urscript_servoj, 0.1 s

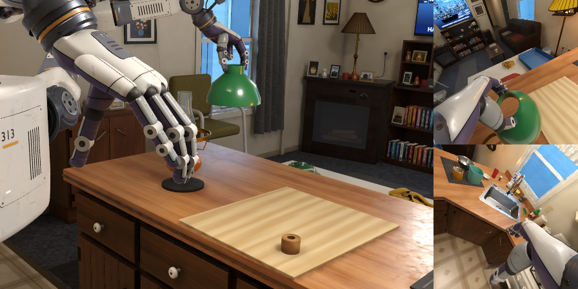R joints 2 124 27 110 112 -69 34, 459 -334 1294, 0 0 -100, 100 0 0, 96, tips 15 -12 123, 21 106 124, 4 106 125, -13 107 122, -28 104 102. L joints 24 126 -22 80 117 -60 37, 420 666 1297, 26 -22 -94, -64 -77 0, 52, tips 15 -12 125, 24 -79 125, 5 -78 125, -10 -43 56, -22 -41 51. Torso joints 720. Base. Camera 636 -831 1449, -17 95 -25, 98 18 3
servoj([0.0283, 2.1567, 0.4672, 1.9247, 1.9555, -1.2075, 0.5928]) # right
rq_move(0) # right
set_thumb([0.015, -0.012, 0.123]) # right
set_index([0.021, 0.106, 0.124]) # right
set_middle([0.004, 0.106, 0.125]) # right
set_ring([-0.013, 0.107, 0.122]) # right
set_little([-0.028, 0.104, 0.102]) # right
servoj([0.4224, 2.1912, -0.3805, 1.3925, 2.0437, -1.0545, 0.6373]) # left
rq_move(118) # left
set_thumb([0.015, -0.012, 0.125]) # left
set_index([0.024, -0.079, 0.125]) # left
set_middle([0.005, -0.078, 0.125]) # left
set_ring([-0.010, -0.043, 0.056]) # left
set_little([-0.022, -0.041, 0.051]) # left
set_torso([0.720])
set_base([0.000, 0.000, 0.0000])

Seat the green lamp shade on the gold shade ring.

servoj([0.0304, 2.1577, 0.4681, 1.9239, 1.9570, -1.2102, 0.5919]) # right
servoj([0.5339, 2.2564, -0.4352, 1.3833, 2.0793, -1.1366, 0.6001]) # left
rq_move(157) # left
set_thumb([0.019, -0.053, 0.113]) # left
set_index([0.022, -0.057, 0.121]) # left
set_middle([0.005, -0.058, 0.119]) # left
set_little([-0.021, -0.041, 0.051]) # left
set_torso([0.719])
set_base([0.000, 0.000, 0.0004])
